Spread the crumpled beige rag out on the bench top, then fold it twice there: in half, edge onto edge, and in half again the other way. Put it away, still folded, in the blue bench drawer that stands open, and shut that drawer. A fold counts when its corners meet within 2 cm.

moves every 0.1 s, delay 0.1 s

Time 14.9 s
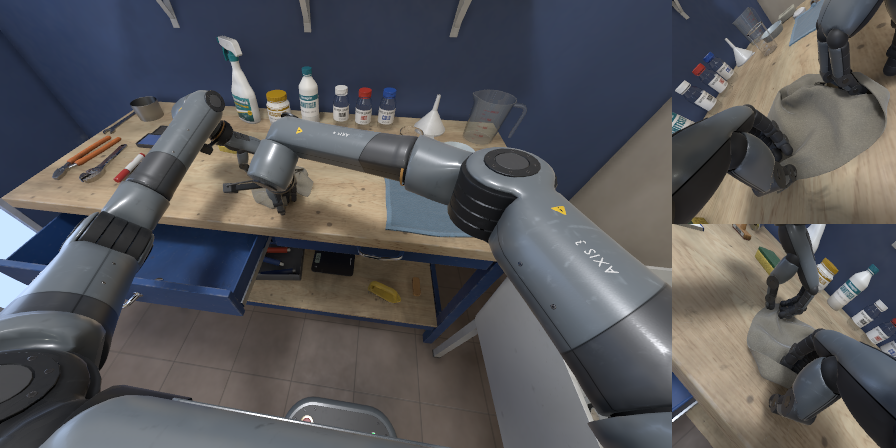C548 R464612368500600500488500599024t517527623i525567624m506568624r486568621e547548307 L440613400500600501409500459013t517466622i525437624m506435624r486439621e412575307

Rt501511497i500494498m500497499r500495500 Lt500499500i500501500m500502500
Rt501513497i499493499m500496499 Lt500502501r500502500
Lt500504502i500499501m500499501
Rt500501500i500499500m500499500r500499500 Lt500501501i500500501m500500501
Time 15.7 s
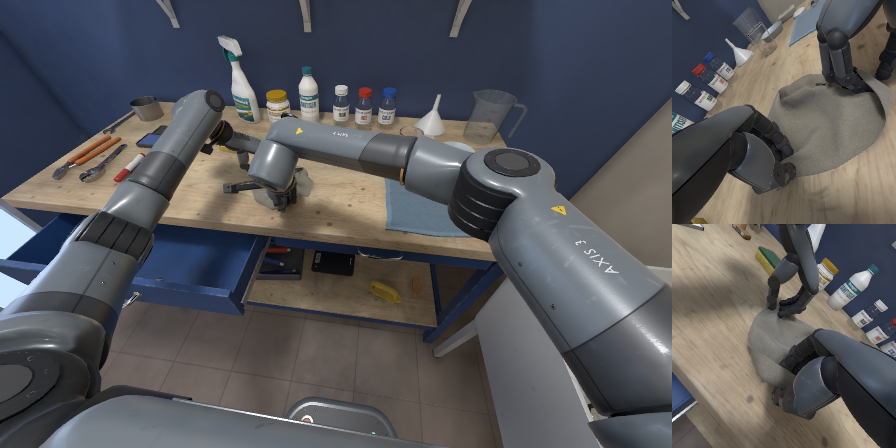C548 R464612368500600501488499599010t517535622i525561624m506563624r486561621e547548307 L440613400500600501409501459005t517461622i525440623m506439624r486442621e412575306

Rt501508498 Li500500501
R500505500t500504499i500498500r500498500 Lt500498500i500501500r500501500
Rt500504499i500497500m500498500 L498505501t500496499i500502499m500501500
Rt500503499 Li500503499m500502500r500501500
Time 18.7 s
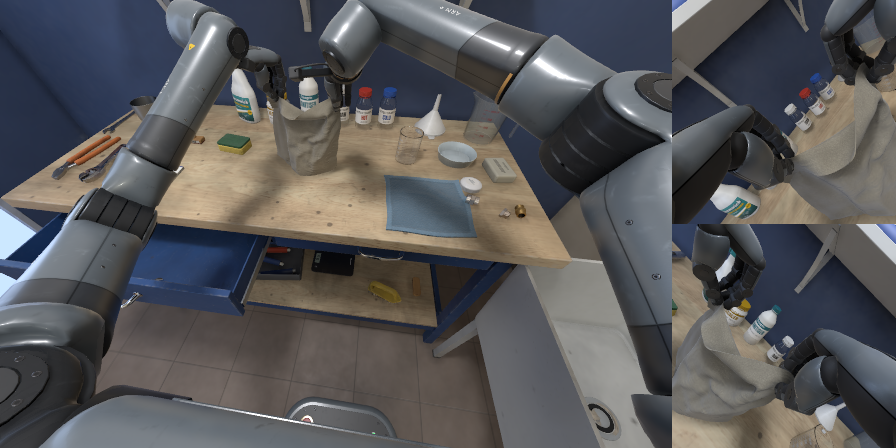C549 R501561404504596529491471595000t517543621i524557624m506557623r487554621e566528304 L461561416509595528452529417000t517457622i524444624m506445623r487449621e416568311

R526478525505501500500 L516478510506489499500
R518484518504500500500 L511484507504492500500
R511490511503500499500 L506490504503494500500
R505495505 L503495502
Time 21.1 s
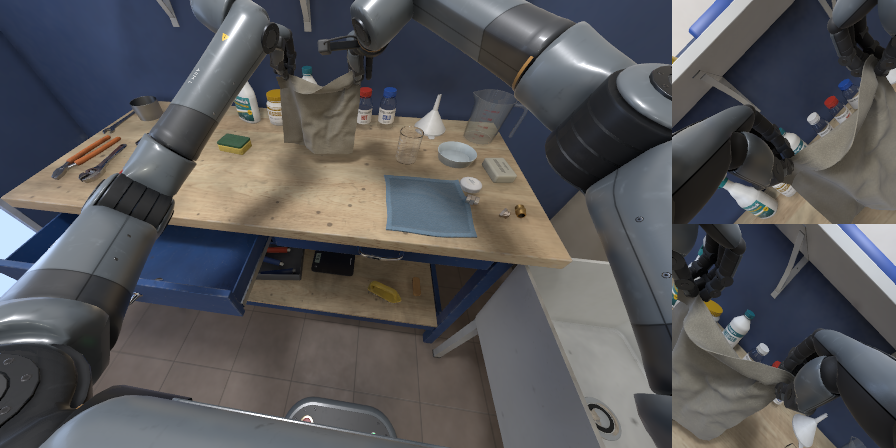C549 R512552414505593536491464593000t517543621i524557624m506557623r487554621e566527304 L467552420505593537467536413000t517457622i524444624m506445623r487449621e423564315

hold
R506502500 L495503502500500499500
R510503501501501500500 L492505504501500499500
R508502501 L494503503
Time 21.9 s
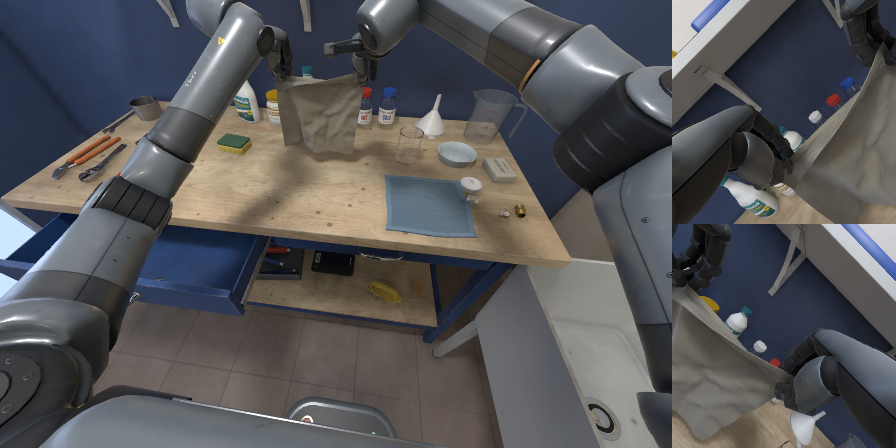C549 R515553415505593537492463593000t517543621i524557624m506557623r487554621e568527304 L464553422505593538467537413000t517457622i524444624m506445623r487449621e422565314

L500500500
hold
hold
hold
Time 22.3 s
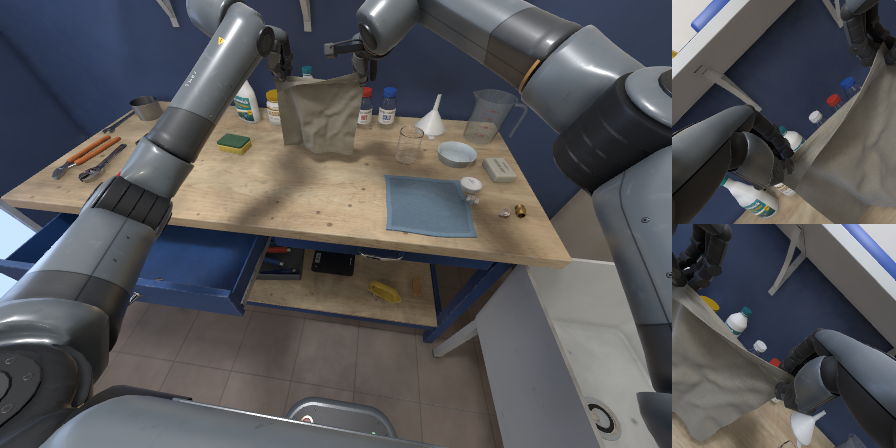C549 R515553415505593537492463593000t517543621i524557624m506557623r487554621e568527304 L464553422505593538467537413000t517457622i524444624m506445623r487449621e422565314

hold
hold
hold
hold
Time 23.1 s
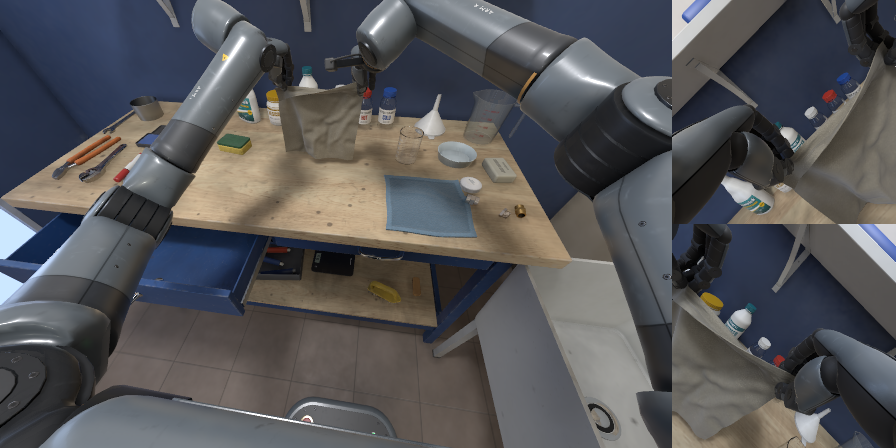C549 R515560413505593537492463593000t517543621i524557624m506557623r487554621e570529304 L464560420505593537467537413000t517457622i524444624m506445623r487449621e421568313

R495525455e529501491 L494525455e471528472
R494525453499500500500 L493526453499500500500e471526469
R494531456497500500500 L493532456498500500500
R495536461496500500500 L494536461497500500500
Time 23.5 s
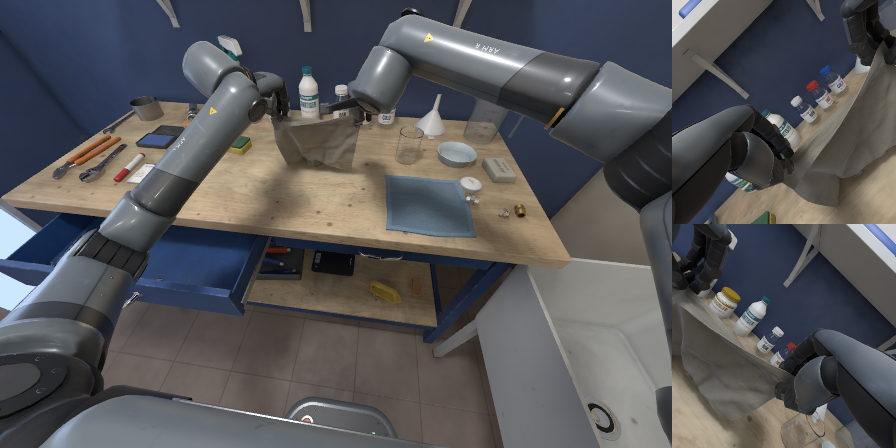C548 R512571395504593537492463593000t517543621i524557624m506557623r487554621e583531301 L462572402505593537467536413000t517457622i524444624m506445623r487449621e409580302

R495539464496500500500 L495539464496500500500
R495537464497500500500 L494538463496500501500
R495536463497501500500 L494536462497500501500
R495534463496500500500 L495535464497500500500
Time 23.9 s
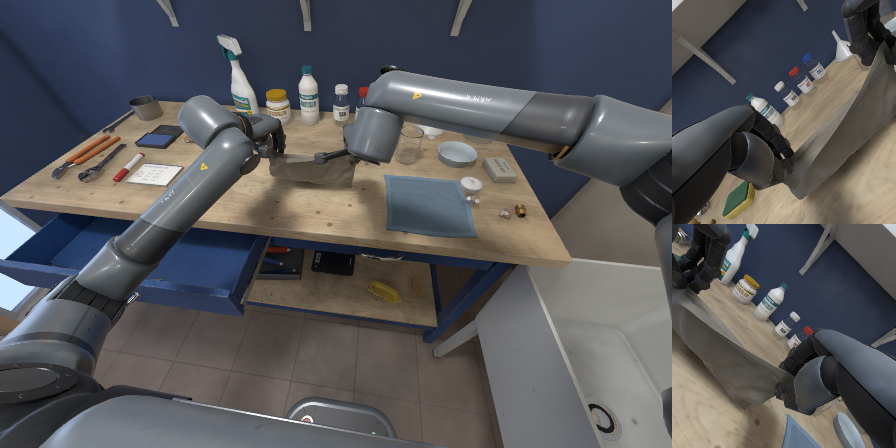C549 R510588378504594533492468594000t517543621i524557624m506557623r487554621e588534298 L460588385504594533467532411000t517457622i524444624m506445623r487449621e401590287

R496531467495500500500 L495531468495500500500
R496527471495500501500 L495527471494500501500
R496523474495500501500 L496524474494500501500
R497521475495500500500 L497522475495500501500
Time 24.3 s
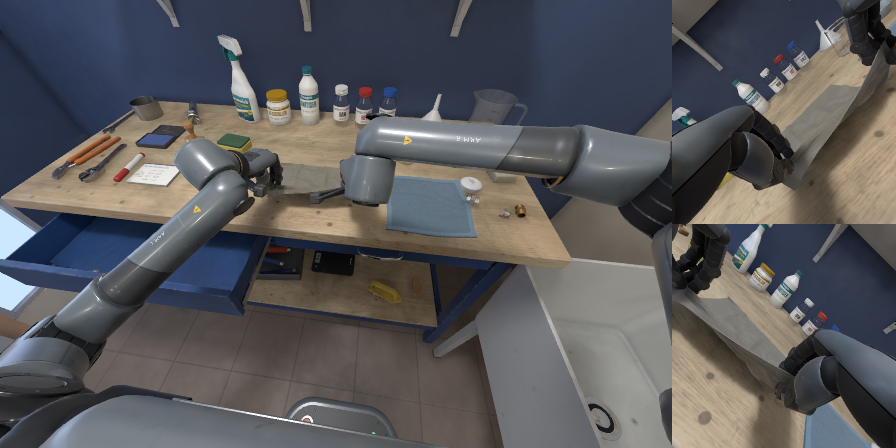C549 R508601364503596527492474596000t517543621i524557624m506557623r487554621e590538297 L458601371504596527467526409000t517457622i524444624m506445623r487449621e397596273

R497517478495500500500 L497517478495500501500
R498514483496500501500 L497514483496500501500
R499508491t501500500i500498499m500502500r500502500 L498508491498500500500t501498499i500503499m500499500r500497500
R500502497499500500500t500492502i500504500m500506501r499507500 Lt500507501i500496500m500494501r499491500
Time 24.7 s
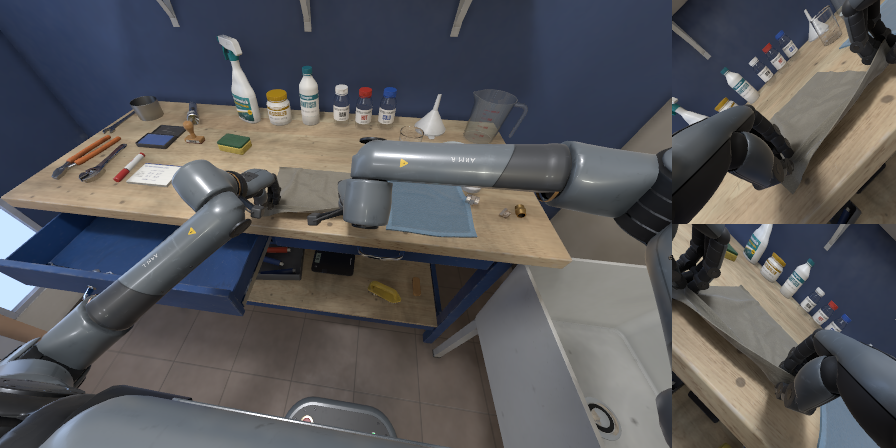C549 R507608355502598521492479598000t517543621i524557624m506557623r487554621e591541297 L457608362503598521466521408000t517457622i524444624m506445623r487449621e395598265

Rt500486503i501507501m500508502r499509500 Lt500513502i501492500m500490501r499492499
Rt500486502i501508501m500507501r499509500 Lt500514502i501491500r499491500
Lr499493500
Rt500496500 Lt500504500
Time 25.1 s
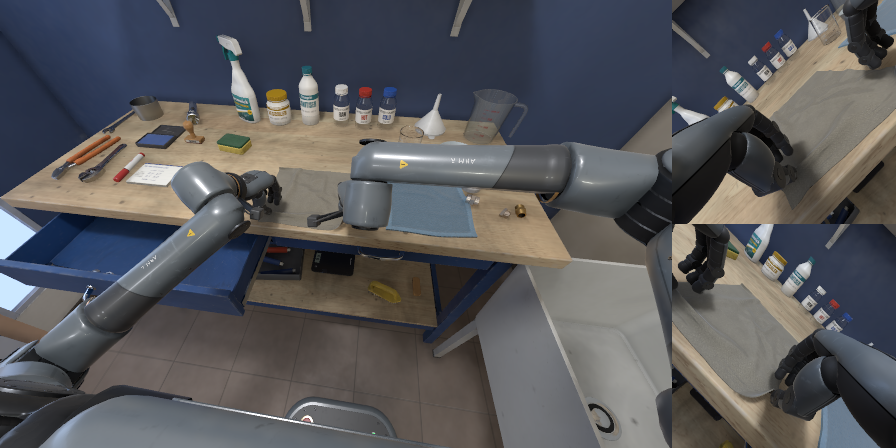C549 R507608355502598520493480598017t517531623i525564624m506564624r486564621e591541297 L456608362503598521467520408017t517469623i525436624m506436624r486439621e394598264

Lt500501500
R500499501t500497500i500502500m500503500r500503500 L501498500499500500500t500503500i500498500m500497500r500496500
R500490502498500500500i500502500 L501490501498500500500
R500481504496500501500t500497500i500503500m500503500r500503500 L500481505496500501500t500503500i500497500m500497500r500497500
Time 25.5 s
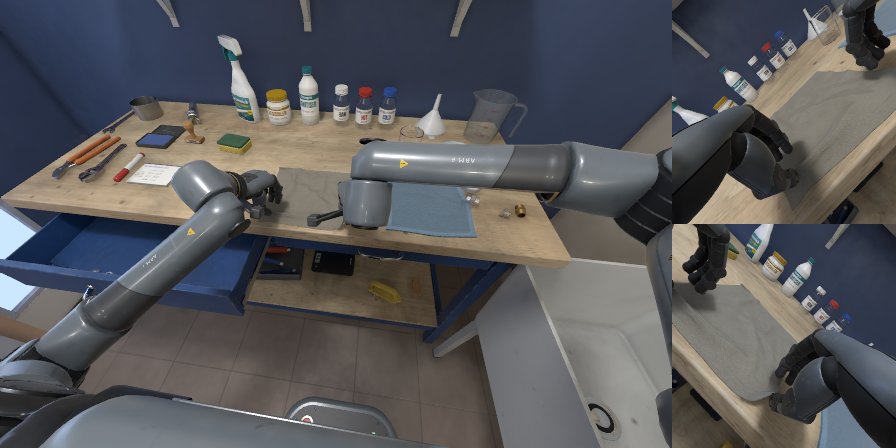C549 R507607355502598520492480598022t517527623i525566624m506567624r486566621e591541297 L457607362503598520467520408022t517472623i525434624m506434624r486434621e394598265

R501477513494501501500t500496500i500504500m500504500r500504500 L502477513494499501500t500504500i500496500m500496500r500496500
R503480523492502501500m500503500 L505479522492498501500m500497500
R503486534491502501500t500495500i500505500m500505500r500505500 L507486534492497501500t500505500i500495500m500495500r500495500
R504495542492503501500t500497500i500503500m500502500r500503500 L509494541492497501500t500503500i500498500m500498500r500497500
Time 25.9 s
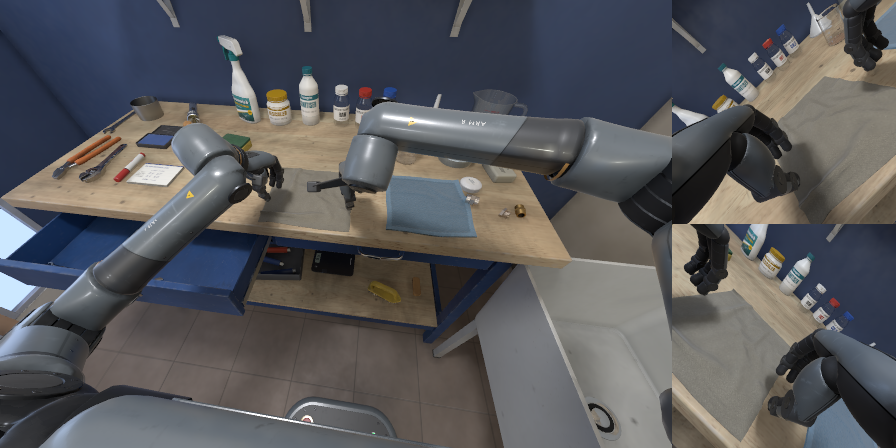C549 R507598362501599510495490599030t517523623i526570624m506571624r485571621e590537298 L458599369502599510468510406030t517476623i526430624m506430624r485430621e396593277

R503502541493504501500t500496500i500504500m500504500r500504500 L508500539493497501500t500505500i500496500m500496500r500496500
R502506533494503502500 L507505533494497501500t500503500
R501511519497502501500 L504511519
R501513506 L502513506
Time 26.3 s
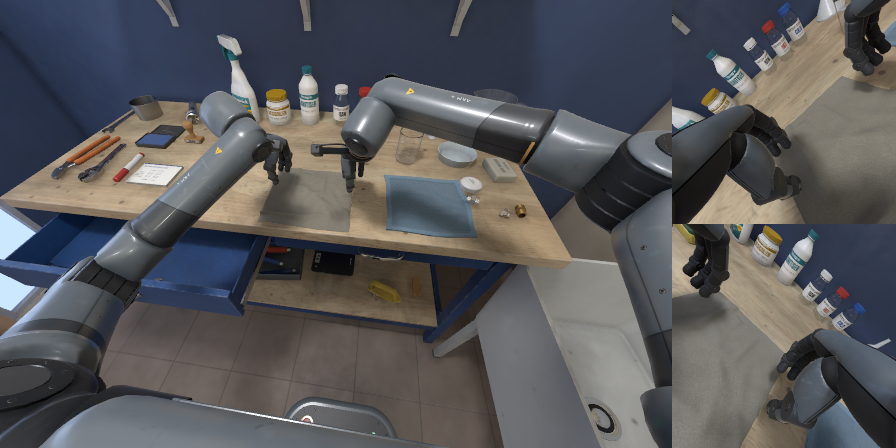C549 R509599377500600499499501600038t517520623i526574625m506575624r485575621e582540301 L461600384500600499473499404039t517481623i526426624m506426624r485425621e406588293

R500509499 L500509499
hold
hold
hold
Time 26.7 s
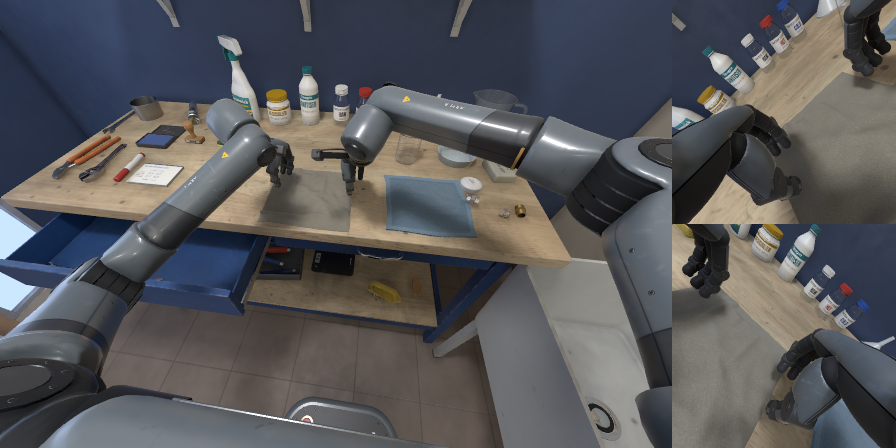C549 R509603378500600500500500600039t517519623i526575625m506575624r485575621e581542302 L461603385500600500473500404039t517481623i526425624m506425624r485425621e407589294

R500501500 L500501500
R497504497 L497505497
R494508495500499500500 L495508494500499500500
R493510494 L493509492
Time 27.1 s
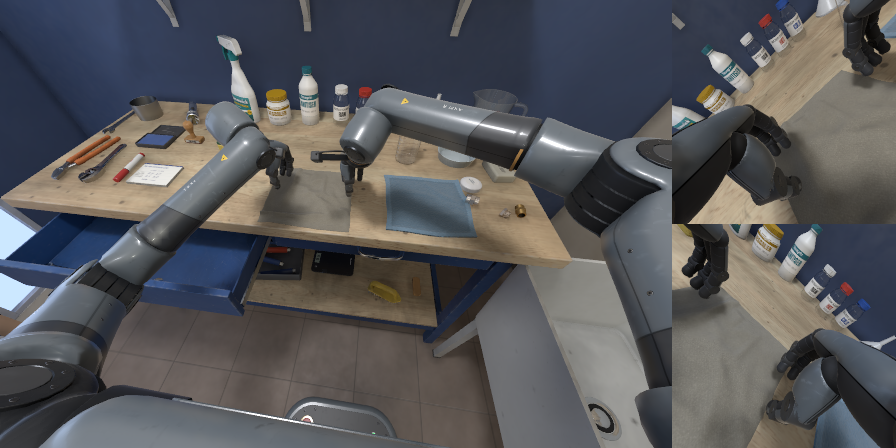C549 R508604377500600500500500600039t517519623i526575625m506575624r485575621e581542302 L460604384500600500473500404039t517481623i526425624m506425624r485425621e406589293

R493510494 L493510492
R493510493 L494510493500499500500
R494510494500499500500 L494510493
R496510496 L497510495
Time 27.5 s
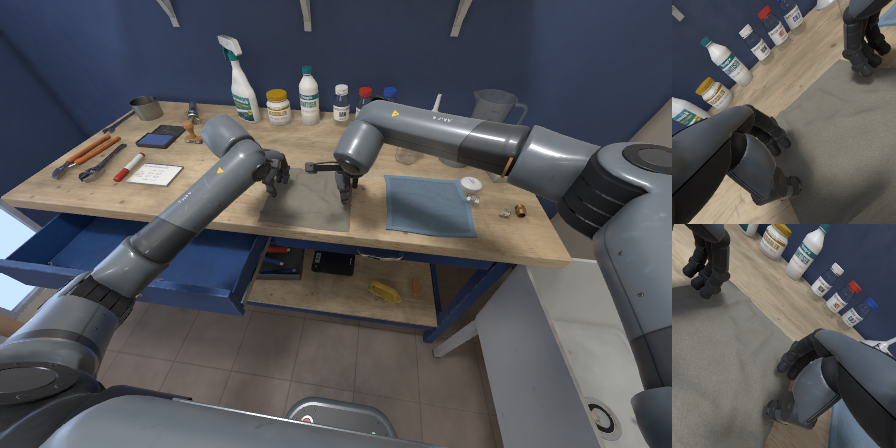C549 R505609375500600500499500600039t517519623i526575625m506575624r485575621e580544303 L458609381500600500474500403039t517481623i526425624m506425624r485425621e404591288

R499509499 L499509498
R500506500 L500507500
R500504500t500503500i500498500m500498500r500497500 L500505501t500497500i500502500m500503500r500502500
Ri500499500m500499500r500494500 Li500500501m500501500r500505500
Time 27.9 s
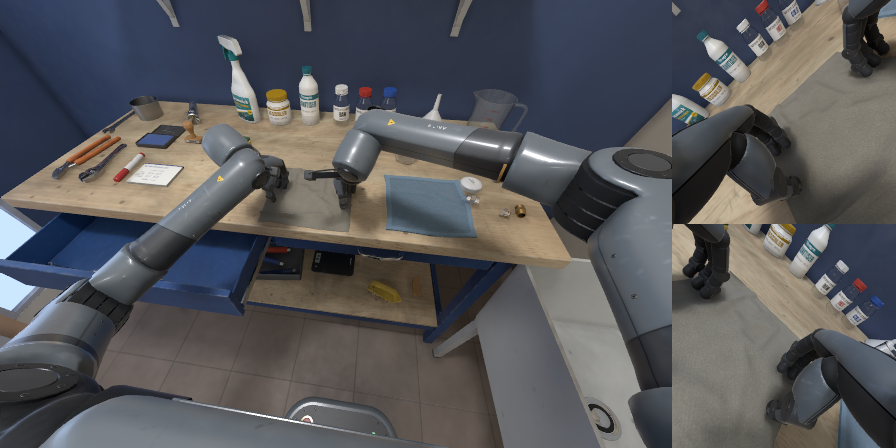C549 R504612374500600500498500600039t517519623i526575625m506575624r485575621e579545303 L457612380500600500474500403039t517481623i526425624m506425624r485425621e403593286

R500501500t500507500i500496500m500498500 Lt500493499i500503500m500501500
R500503500t501512498i500494499m500497499 L500501499t501488498i500506499m500502499r500504500
Rt501512498i499493499m500496499r500498500 L500503500t501487497i499507498m500504499r500503500
R501504500t501510498i500494499m500496499r500497500 Lt501490498i500506499
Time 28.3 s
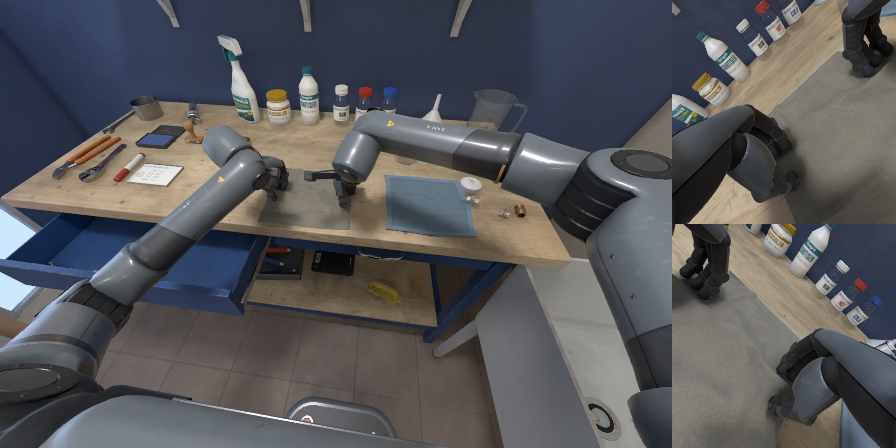C549 R504612375500600500498500600027t517528623i526570624m506572624r485569621e579546303 L457612380500600500474500403027t517472622i526429624m506428624r485430621e403593286

Rt500503500i500497500m500497500r500497500 L500503500t500496500i500503500m500503500r500503500
Rt500498501r500497500 Lt500502501i500500501
R500504499t499496501i500500501m500499501r500497500 Lt499504502r500503500
Rr500497500 L500504500m500501501r500503500
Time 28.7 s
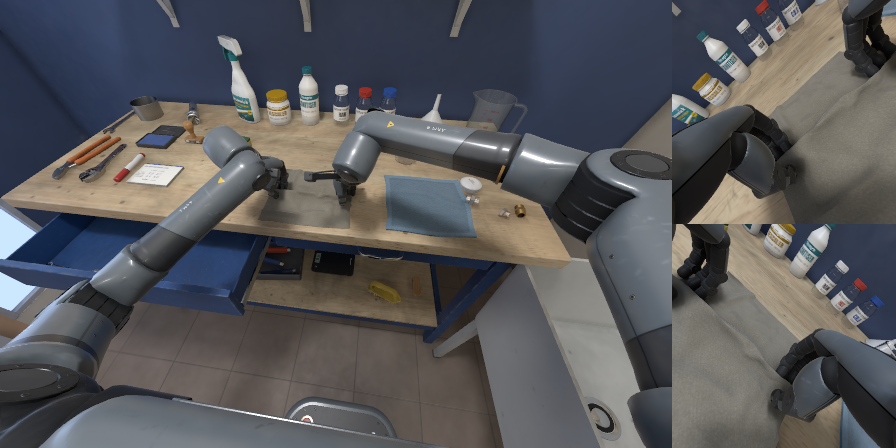C549 R504612375500600501498499600019t518533622i525567624m506569624r486566621e579546303 L457613380500600501474501403019t518467622i525432624m506431624r486433621e403593286

Rt499496501 Lt500503501
Lt500503501r500502500
Rt500498501r500499500
Rt500498501r500501500 L500505500t500504501r500499500
Rt500499501i500498500m500498500r500502500 Lt499503501i500500501m500502500
Ri500499500m500499500r500499500 Lt500502500i500499500m500500501r500501500
Rt500505499i500496499m500498500 L500504500t500497500i500502500m500501500
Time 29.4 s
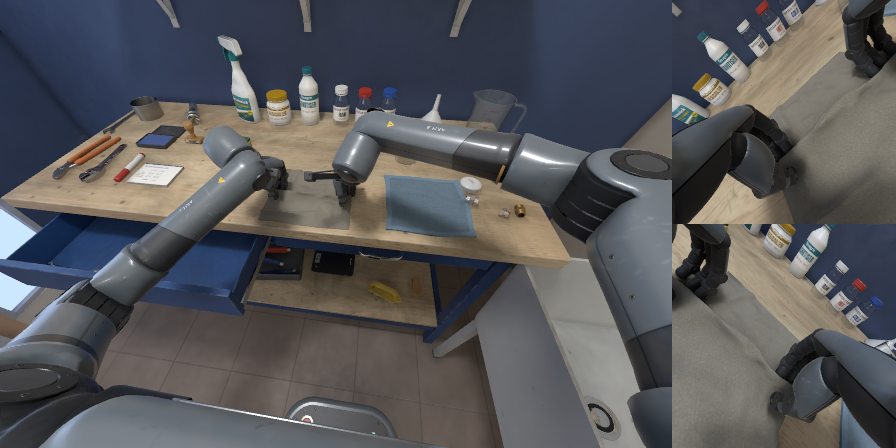C548 R504612375500600501498499600021t517530623i525567624m506568624r486564621e579546303 L457612381500600501474501403020t517469623i525433624m506432624r486435621e403593286

Rt501510497i500494498m500497499r500497500 Lt501491498i500505499m500503499
Rt501511497i499494498 L500505500t501489498
R501504501 Li500505499m500503499r500501500
Ri500498500m500499500 Lt500495498i500504499m500502499r500502500
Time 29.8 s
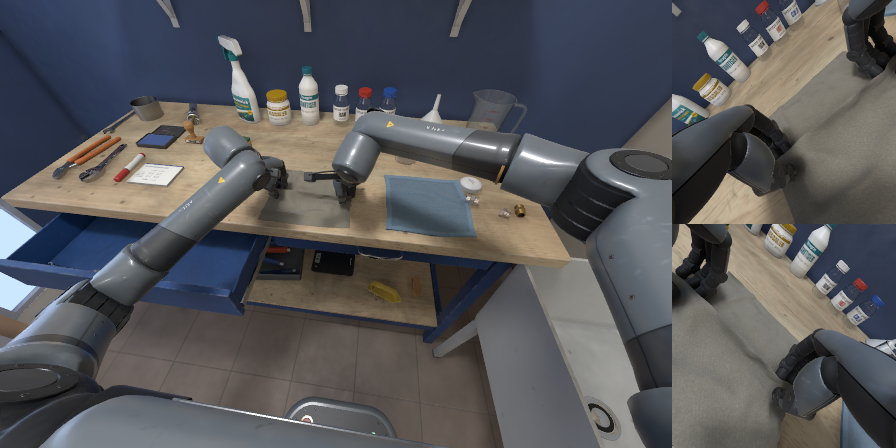C549 R504612375500600500498500600009t517538621i525562623m506565623r486562621e579546303 L457612380500600501474501403011t518463622i525436624m506435624r486437621e403593286

Ri500498501m500499501r500499500 Lt500497499m500502500
R501504500i500498500 Li500503500m500502500r500502500
Rt500501500i500498500m500498500r500498500
Rt500502500i500498500 Lt500499500m500501500
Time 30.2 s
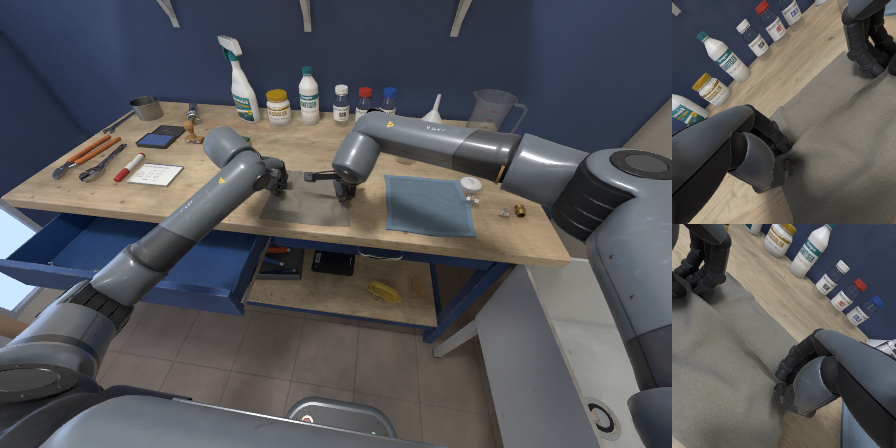C549 R504612375500600501498499600003t518542620i525559623m506563623r486561621e579546303 L457613380500600501474501403002t518457620i525440623m506438623r486439621e403593286

Ri500498500 Lt500498500i500502500m500502500r500501500
Rt500502500i500498500m500499501r500499500 L499505500r500502500
Rt500502500i500497500m500498501r500498500
Rm500498500 Lt500498499i500503499m500501500r500502500
Rt500503499m500498500r500498500 Lt500497499m500501500
Rt500504499i500496499m500498500r500498500
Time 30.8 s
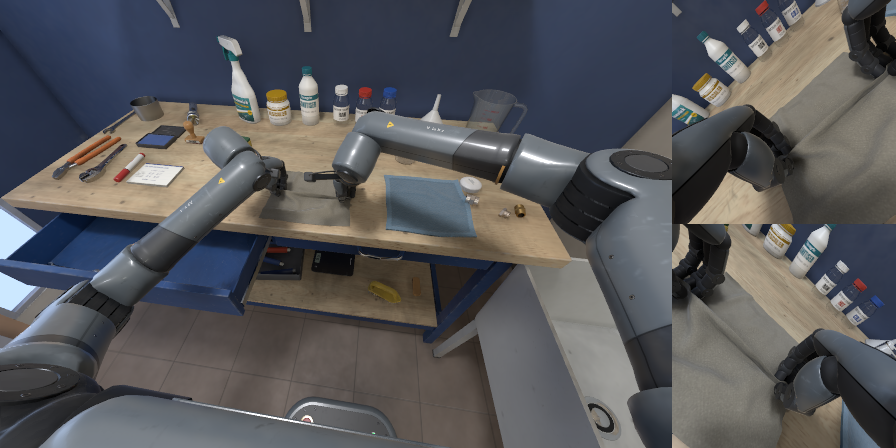C548 R504612375499600501498499600000t518543621i525558624m506560623r486558621e579546303 L457613381501600501474501403000t518456620i525441623m506440623r486442621e403593286

hold
R501504500 L500503500
R500495500500500500500t501504499i500495499m500499500r500499500 L500493499i500503500m500501500
R500483500501500499500r500499500 L500482499501500500500
R499472502503500499500t501505499 L500471501503499500500
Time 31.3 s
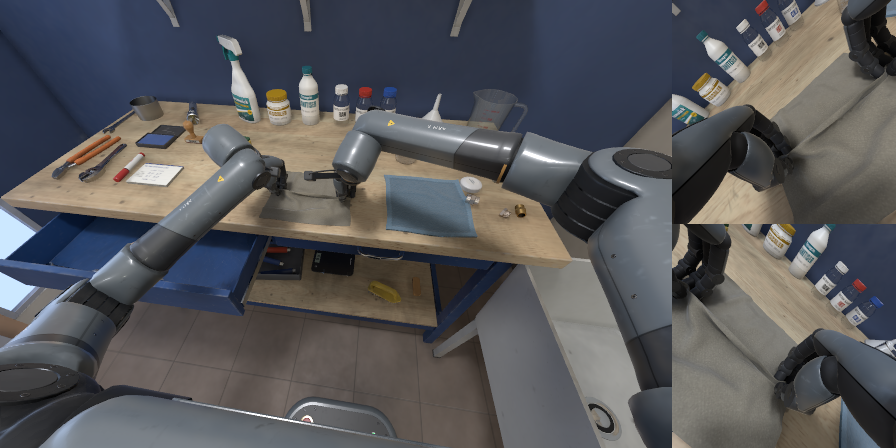C549 R504611374500600501498499600000t517543621i524558624m506558623r487556621e579545303 L457611380500600500474501403000t518456620i525441623m506441623r486442621e403593286

R498467505505499499500i500495498m500499499r500498500 L500467502504498500500t500497499i500503499m500501500r500501500
R497469515507496499500 L499468507507495500500
R496473526509493500500t501506498i500494498m500498500 L498473514509491500500i500503499
R495478534511491500500 L498478518511489499500t500496499m500501500
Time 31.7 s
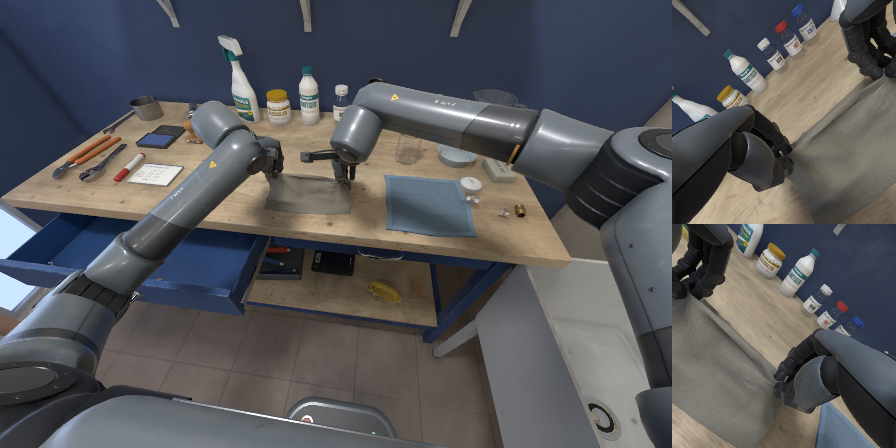C549 R503598380501600509494491599000t517544621i525558624m506557623r487554621e579540303 L457597383500600509480509402000t518456620i525441623m506441623r487443621e403590289

R496481537512490501500 L498481519512488499500
R496483536512490501500r500499500 L497482518512488500500r500501500
R496483535512490502500i499493498 L498482518512488501500i500504499m500502500
R495483536512490502500 L498483518512488501500
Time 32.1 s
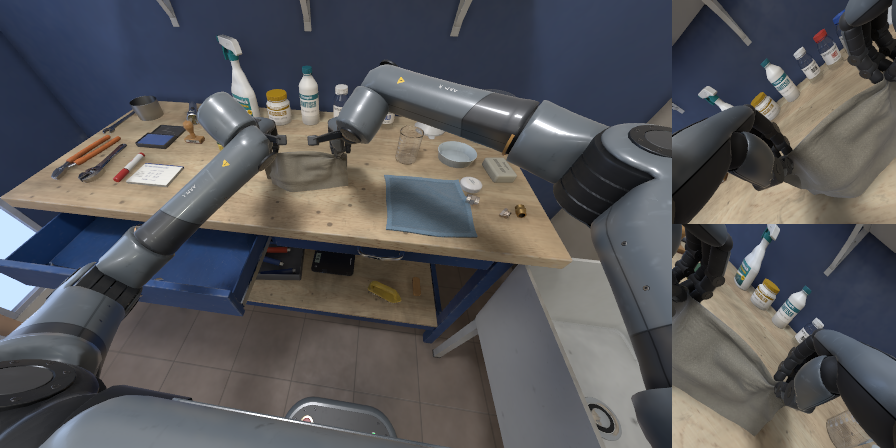C549 R501589395497597526480474594000t517544621i524558624m506556623r487554621e576539303 L455589391497597526498526403000t518456621i525441624m506441624r487443621e406589292

R496484536511490502500 L498484518511488502500
R496485533510491503500 L498484517510489502500t501496499r500501500
R497488528509493503500t501507498m500499500 L499486514509490502500t501495499i500505499
R498491520507495502500 L499491509507493502500m500502499
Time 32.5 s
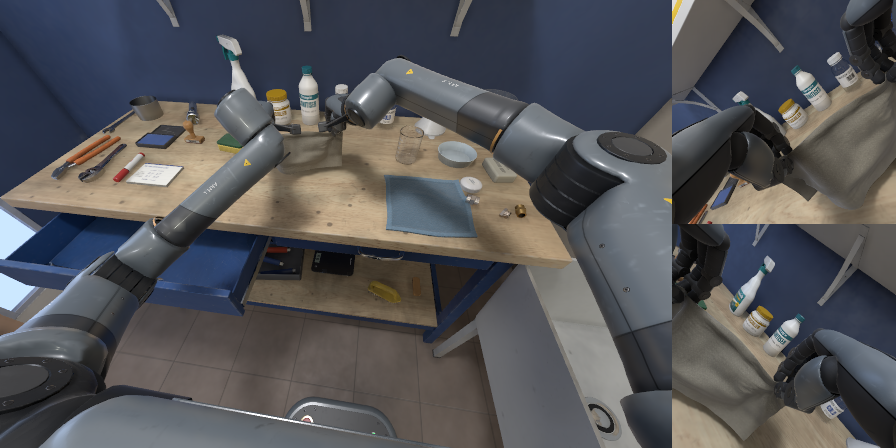C549 R499582411490591539468460586000t517543622i524557624m506556623r487553621e571542305 L454582399489591539513541410000t518456621i525441624m506442624r487444621e410589296

R499495512505497502500 L500495505504496501500
R499498505i499492497m500498499r500499500 L500497502t501494498i500506498m500503499r500501500
L500499501
Rt501507497 L500500500501500500500
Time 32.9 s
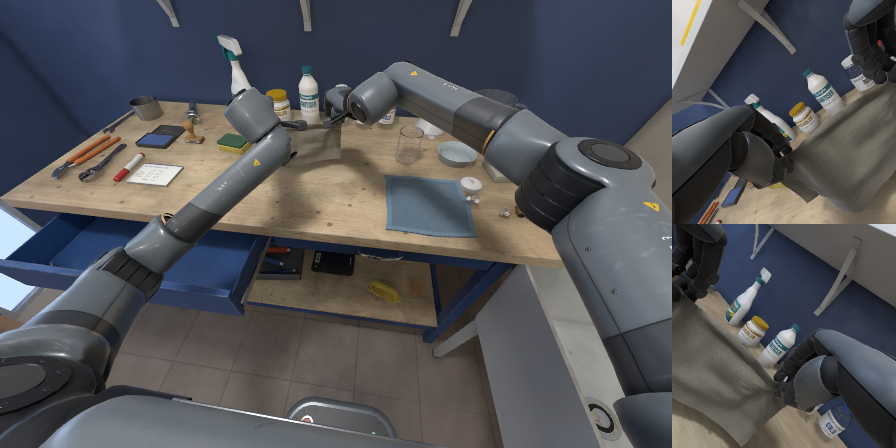C549 R498580415486589544466454582000t517544622i524558624m506556624r487553621e568544306 L454579402486589543517545413000t518456621i525441624m506442624r487445621e412588298

Lr500501500
hold
Ri499492498
hold
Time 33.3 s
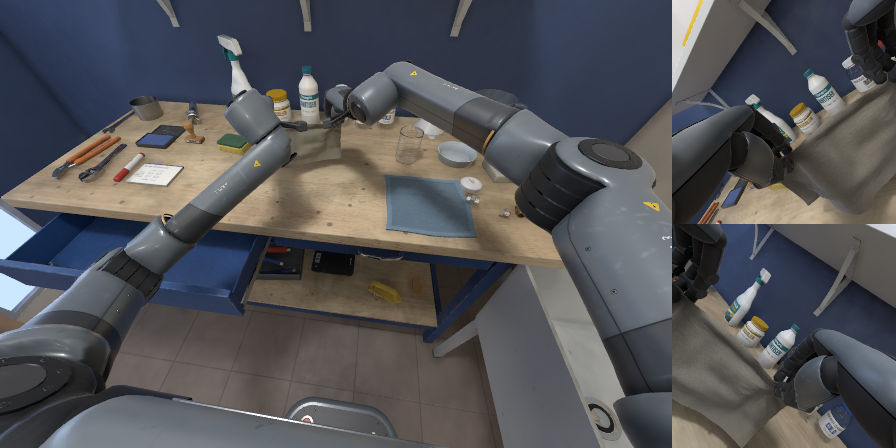C549 R498580415486589544466454582000t517544622i524557624m506556623r487552621e568544306 L454579402486589544517546413000t518456621i525441624m506443624r487446621e412588298

hold
hold
hold
hold
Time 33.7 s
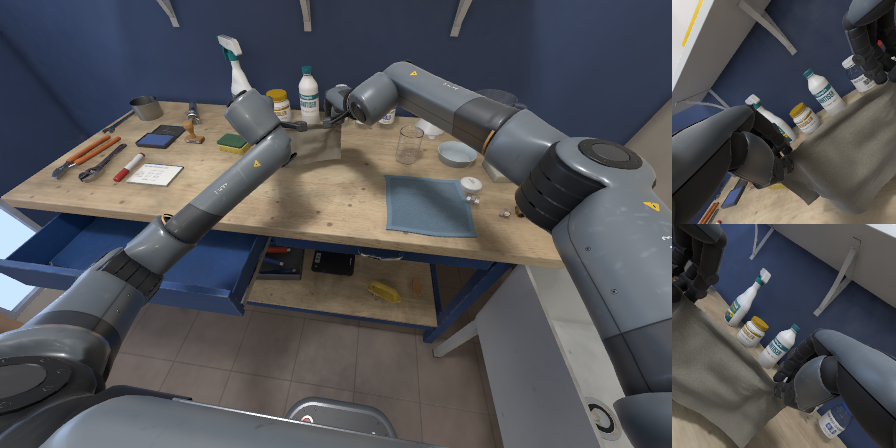C549 R498580415486589544466454582000t517543622i524557625m506555623r487552621e568544306 L454579402486589544517546413000t518456621i525441624m506443624r487446621e412588298

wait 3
R502509493 L501509494
R504517486501499500500 L503518487
R506520480 L506521479e493511485
R508518475 L508518474501500500500
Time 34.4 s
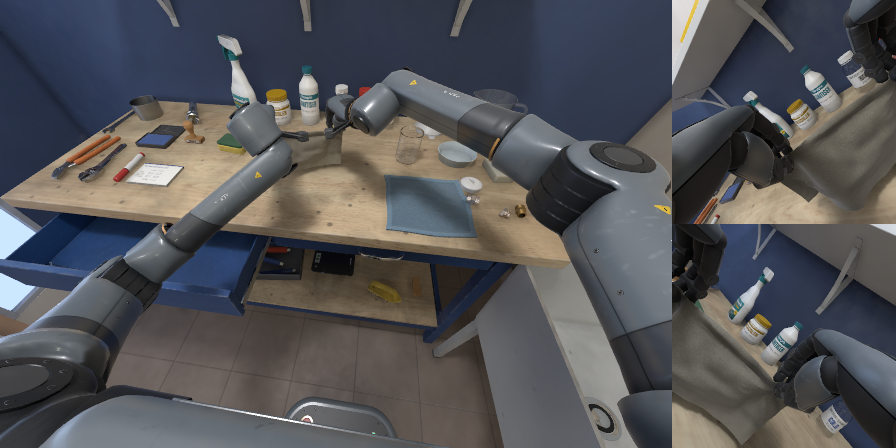C549 R499584411486588545465453581000t517543622i524557625m506555623r487552621e572545305 L455584398486589544517546413000t518456621i525441624m506443624r487446621e412591296

R509515470 L508516470
R510513467 L509514467
R510514467 L510514467
R510516469 L510517469
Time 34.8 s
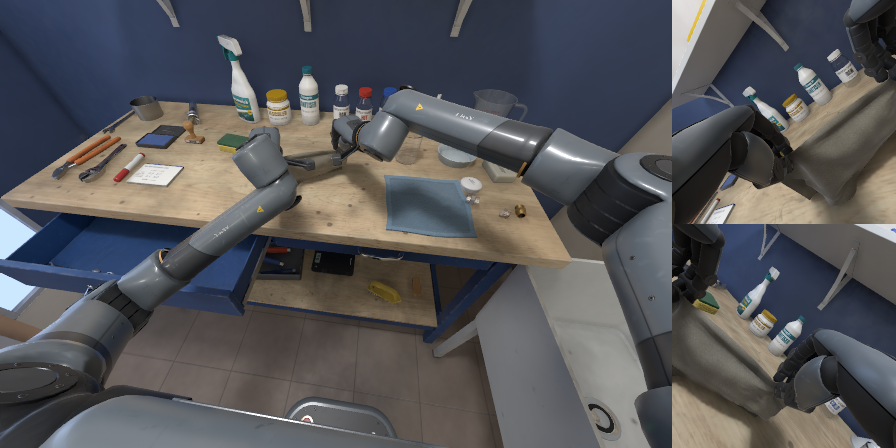C549 R504592397486588545465453581000t517543622i524557625m506555623r487552621e587547300 L459592383486588545517547413000t518456621i525441624m506443624r487446621e408598286

R509519471500500500500 L509520471e495510482
R509522472 L508522472e495509482
R508522473 L507522473e496509482
R508519475 L508520474e497508483
